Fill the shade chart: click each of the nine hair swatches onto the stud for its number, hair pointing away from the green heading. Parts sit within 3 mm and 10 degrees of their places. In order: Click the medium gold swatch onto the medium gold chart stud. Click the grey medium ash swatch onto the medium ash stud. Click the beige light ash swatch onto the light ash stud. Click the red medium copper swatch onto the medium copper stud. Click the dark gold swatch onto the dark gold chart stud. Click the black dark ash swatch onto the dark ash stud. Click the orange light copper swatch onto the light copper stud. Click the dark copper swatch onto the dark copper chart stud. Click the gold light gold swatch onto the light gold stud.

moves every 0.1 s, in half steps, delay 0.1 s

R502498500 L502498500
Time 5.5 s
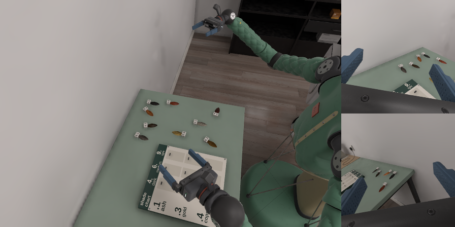C552 R541669532418510444445513582110e685741558 L504662330440513579579521557110e603743226

R502494500 L502494500
R502488500e494494498 L502488498e496492502
R502482498e494486498 L502482498e498484502
R504474498e496478498 L504476500e498476502
R504468500e494472498 L504468500e498470502
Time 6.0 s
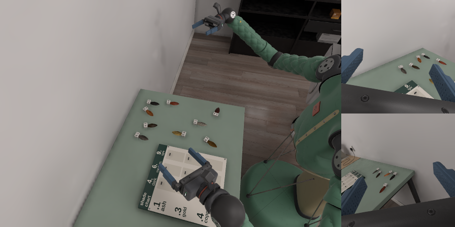C552 R541666532418510444445513582110e685738558 L504658330440513579579521557110e603740226

R502458500e494462498 L502460498e496462502
R502454500e492458500 L502454498e496456502
R502448500e492454502 L502448500e492450500
R502444500e490452502 L502444500e490448498
R502448498e490456502 L502448498e492452500
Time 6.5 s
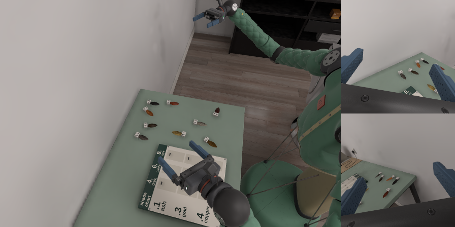C552 R541653532418510444445513582110e685726558 L504646330440513579579521557110e602727226

R502454498e492460500 L502456498e496458502
R502458498e494462498 L502460500e496460502
R502456500e494460498 L504456500e496458502
R504456500e494460498 L504454498e496458502
R504458500e494462498 L502458498e498460502
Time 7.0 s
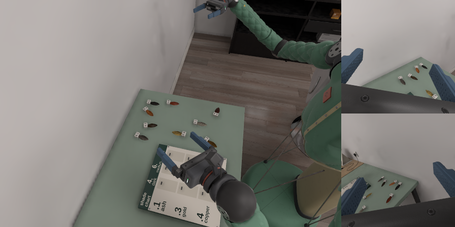C552 R541640532418510444445513582110e685714558 L504633330440513579579521557110e602716226

R502456500e492460498 L502458500e496458502
R502456500e492458498 L502458500e496458502
R502454498e494458500 L502454498e496456502
R502456498e494460498 L504456498e496458502
R502452500e492458498 L504452498e496454502
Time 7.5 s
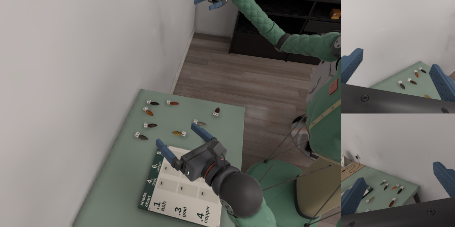C552 R541630532418510444445513582110e685703558 L504623330440513579579521557110e602705226

R504452500e492458498 L502452500e494454502
R504454500e494458498 L502454500e496456502
R502454498e494458500 L502456500e496456502
R502454498e492458500 L504456498e494456500
R502456500e492462500 L502456498e494458502
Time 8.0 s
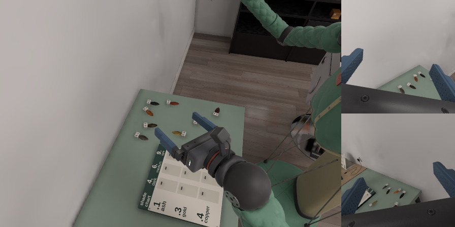C552 R541618532418510444445513582110e685691558 L504611330440513579579521557110e602693225

R502456500e492460498 L502454498e494456502
R504456500e492460498 L502456500e496456502
R504454498e492458498 L504454500e496456502
R504456498e492460498 L504456498e496458502
R502458500e492460498 L504458498e496460502
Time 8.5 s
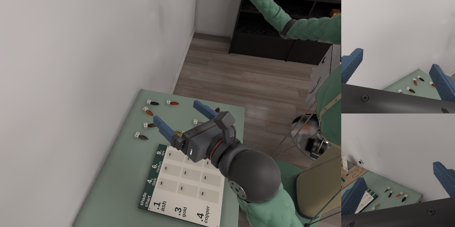C552 R541606532418510444445513582110e685679558 L504599330440513579579521557110e602681225

R502458500e492462498 L502458498e496460502
R502454500e490458500 L502454500e494456502
R502454498e492458498 L502456500e494456502
R504454498e492458500 L504454498e494456502
R504456500e492460498 L504456498e494458502
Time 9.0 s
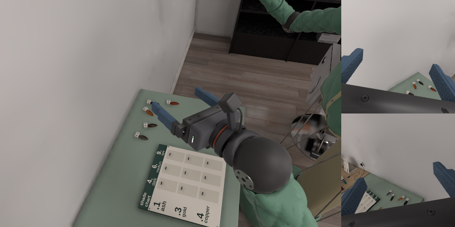C552 R541594532418510444445513582110e685668558 L504587330440513579579521557110e602670226

R504458500e492462498 L504458498e496458502
R502466500e492466496 L502466500e500464504
R502472498e494472494 L502472500e500470506
R502480498e492482496 L502482498e498480504
Re490494498 L504488498
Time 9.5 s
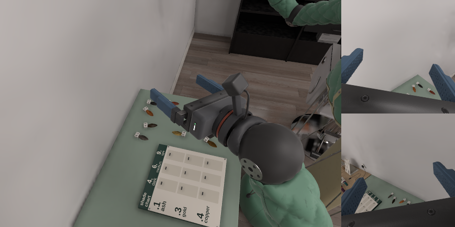C552 R541587532418510444445513582110e685659558 L504580330440513579579521557110e604662226

R502494500
hold
hold
hold
B499501500
B493506500
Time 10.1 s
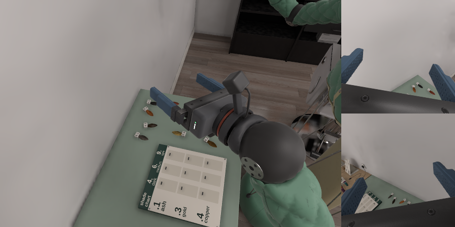C552 R541587532418510444445513582110e685659558 L504580330440513579579521557110e604661226

B482516500
B472524499
B467528499
B469527500
L498500500 B476520500
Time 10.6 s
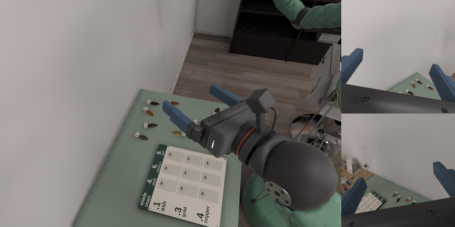C552 R551586518418509444445513582110e696659542 L514579316440512579579521557110e614662210

B489509500
hold
hold
hold
hold
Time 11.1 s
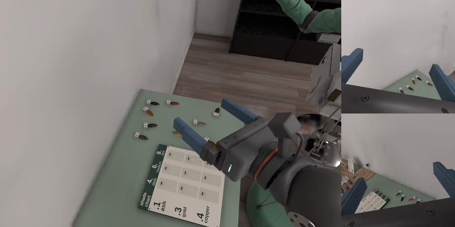C552 R551589516418510444445514582110e697659539 L514580314440513579579521557110e614661207

hold
hold
hold
hold
hold
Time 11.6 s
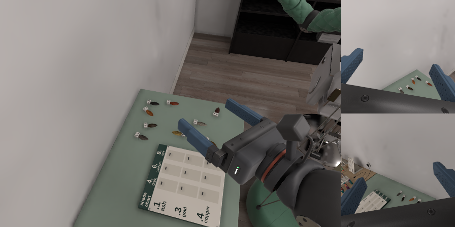C552 R553586513418510444445513583110e697659539 L517580311440512579579521557110e615661207

hold
L508496502
R508494496 L510498508502504502500e496502502
L510502518504508504500e494504506
L510506530508512506500e494508510
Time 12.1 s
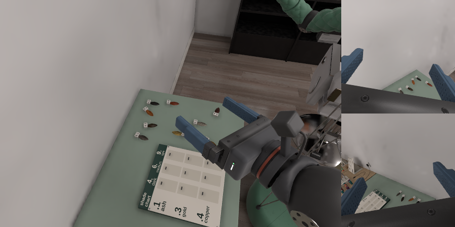C552 R553587514418510444445513582110e698659539 L517580313441511580580521556110e615662208

L512508542510516508500e494512512
L514508548514516510500e494514514
L518508556518518512500e494518518
L520510558520518514500e496522520
L520510558524516514500e496524522
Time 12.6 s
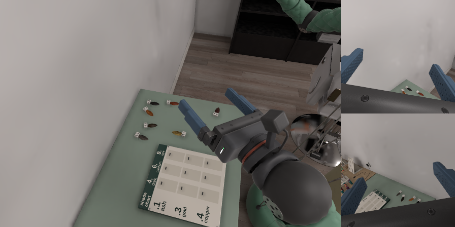C552 R553587514418510444445513582110e698659539 L520583326454496588586522546110e615666211

L518512558530514512500e496528526
L514516556532510510500e496532530
L508520552534504506500e496534532
L502526548536498502500e498536534
L492536544534492498500e498538536
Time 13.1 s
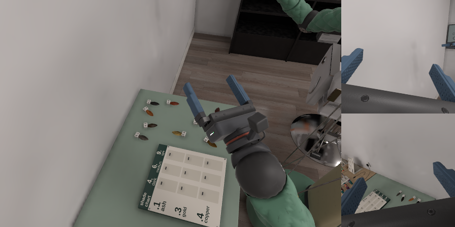C552 R553587514418510444445513582110e697659539 L523588342462467587588517545110e616673216

L486548540532486492500e500538540
L480564538526480486500
L476582538520474480500e504538538
L474602540512472474500e502536538
L478620542502472468500e502532534
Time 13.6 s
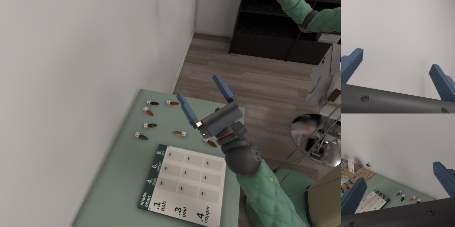C552 R553587514418510444445513582110e698659539 L517606354443453568579494562110e618683225

L486640546494470462500e504530534
L498654548486472460500e504526532
L512662550478478458500e502524530
L528666550470484456500e502522528
L544666550466490456500e500520526
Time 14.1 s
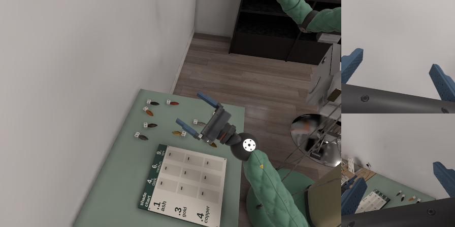C552 R553587514418510444445513582110e698659539 L516647368417486554556479580110e622692234

L558658546464496460500e500518524
L570652543462500462500e500518526
L576636539462504464500e498514524
L580620533464508466500e498512524
L578602527468512470500e498512522
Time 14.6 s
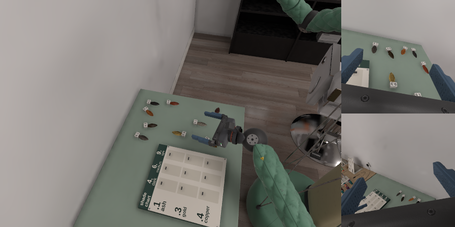C552 R553587514418510444445513582110e697659539 L533688380419533549549490587110e625697239

L576586521470512474500e498512520
L564568514476512480500e496508518
L552550510482510484500e496506514
L538534506488506488500e494506512
L522518502492504494500e494504510
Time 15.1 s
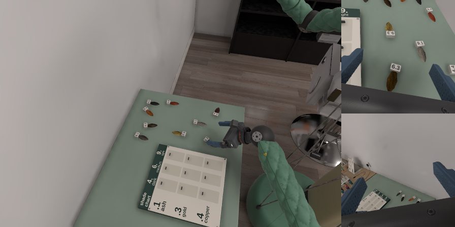C552 R553587514418510444445513582110e697659539 L550708385433559545556499583110e626699242

L510506500
hold
L502496496500500498500
L500496496
L500498498500500500460
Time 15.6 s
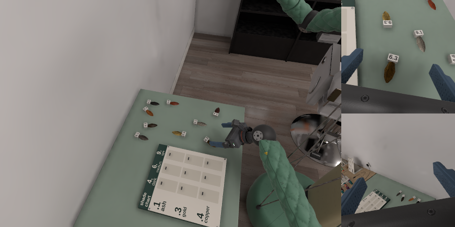C552 R553587514418510444445513582110e697659539 L552710385435562545557500582110e626699242

L494510502500502500460
L488524506498504498460
L476542510496504494468
L466560516496506492500
L468556516496506494500e478504524
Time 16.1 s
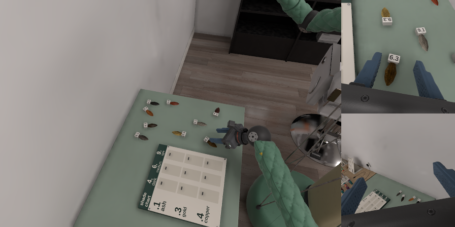C552 R553587514418510444445513582110e697659539 L547720388439565545560500580050e621699245

L476546512498504496500
L484534510
L490524506500502500500
L496512502
hold
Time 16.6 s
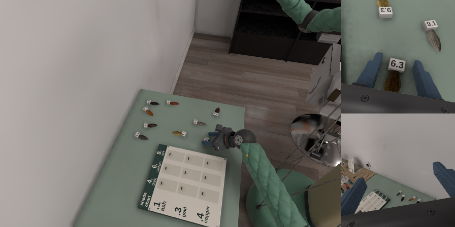C552 R553587514418510444445513582110e697659539 L542729391441567546562500579050e620700248

hold
L502498498500500500460
L502498498500500500460
L502498498500500500460
L502496498500500500469
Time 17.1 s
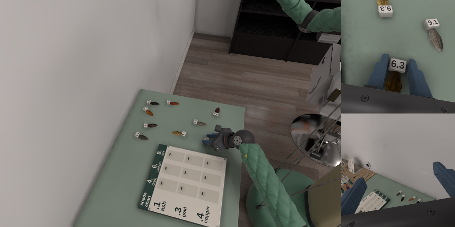C552 R553587514418510444445513582110e697659539 L542729391442567546562500579025e620700248

hold
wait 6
L502496496
hold
L502496496
hold
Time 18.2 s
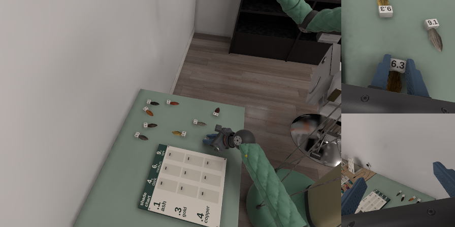C552 R553587514418510444445513582110e697659539 L543729391442567546562500579025e620699248

hold
L502480498
L500458494
L490432478500496500500e480488496
L476420460500490500500
L460432436500482500500
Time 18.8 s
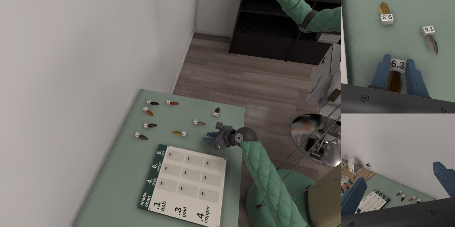C552 R553587514418509444445513582110e697659539 L540716386440567544559500581025e617696245

L449458416500478500500e494478468
L443480404500476500500e504480464
L443494402500474500500e506482468
L441500402498474500500e508482470
L443504402498474500500
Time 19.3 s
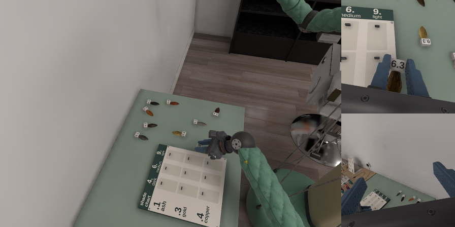C552 R553587514418510444445513582110e697659539 L526711365433568531542500591025e618690234

L451510416500478500500
L460522432500482500500
L476530458500488500500
L490532478e510512508
L498518492500498502500
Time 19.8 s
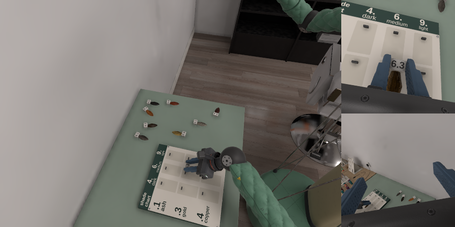C552 R553587514418510444445513582110e698659539 L516717347429568520527500596025e621688229

hold
L502500498
hold
hold
hold
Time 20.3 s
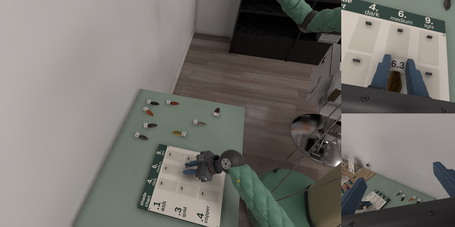C552 R553587514418510444445513582110e697659539 L516719347429567519526500596025e622689230

L500504496
L498510496
L496512496
L498512496
L500510496
L500508498
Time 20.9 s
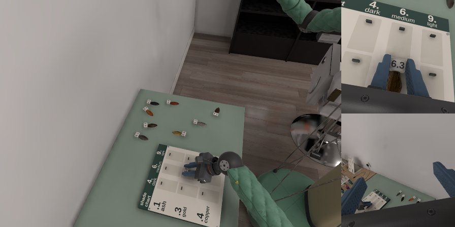C552 R553587514418510444445513582110e697659539 L515722346429568519526500596025e623689230

L500508498
L502512498
L502518498
L502522496
L502522496
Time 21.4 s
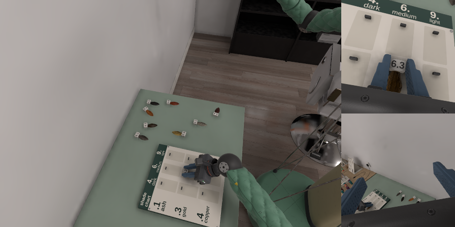C552 R553587514418509444445513582110e697659539 L515724347428567519526500597025e624690230

L502518496
L502506496498500496500
L502494496
L502492496
hold
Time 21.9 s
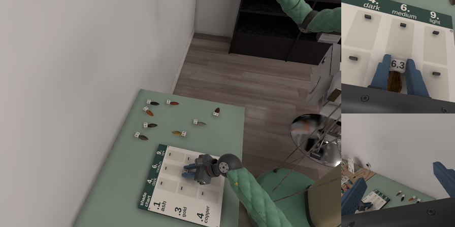C552 R553587514418510444445514582110e697659539 L514725347429567520526500596025e623689230

L502490496
hold
L502490496498500500517
hold
hold
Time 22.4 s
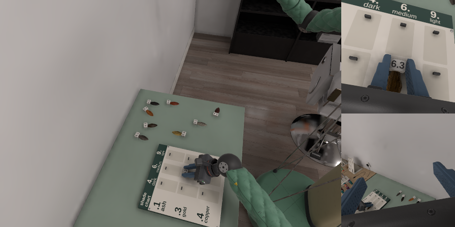C552 R553587514418510444445513582110e698659539 L514725347429567519526500597026e623689230

hold
hold
hold
hold
hold
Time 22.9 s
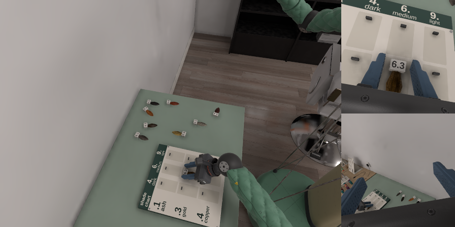C552 R553587514418510444445513582110e697659539 L514724346429568519526501597042e622689230

hold
L502480498500500500508e494504508
L498462502
L476452526502500502500
L452454550502502504500
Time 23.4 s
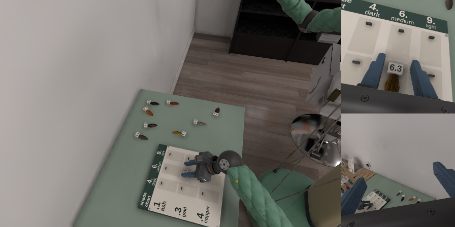C552 R553587514418510444445513583110e698659539 L512717349428567519526501596042e619689232

L436468568502502506500e441522578
L430484574502502508500e445526588
L427490577504504508500e445522592
L427490575504504508500e445516590
L429492573504502506500e445510590
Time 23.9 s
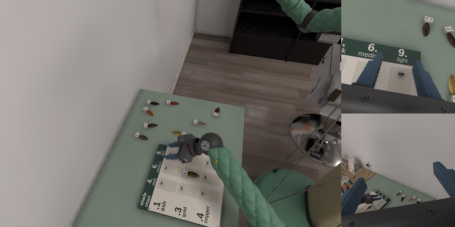C552 R553587514418510444445513582110e698659539 L493713369425562522529500596050e605694253

L429492575502502508500e445506592
L427494575502504508500e447502592
L427498575504504508500e449500592
L427508571504502506500e453496592
L432516561502502506500e457494586
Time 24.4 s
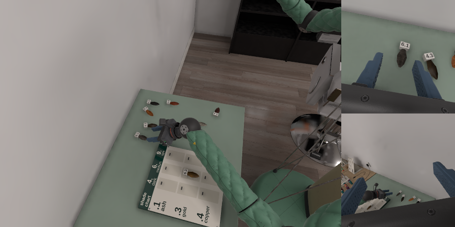C552 R553587514418510444445513582110e698659539 L471714392422557526531500595050e592695276

L446522542e469496568
L470524518
L486514504
hold
hold
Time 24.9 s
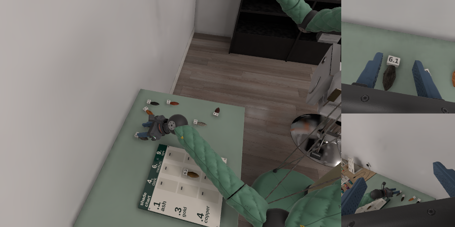C552 R553587514418510444445513582110e698659539 L464718397421556526532500595050e588694284

hold
L492510500500504500500
L482522500500508500500
L476532500500508500500
L476532500502508502500
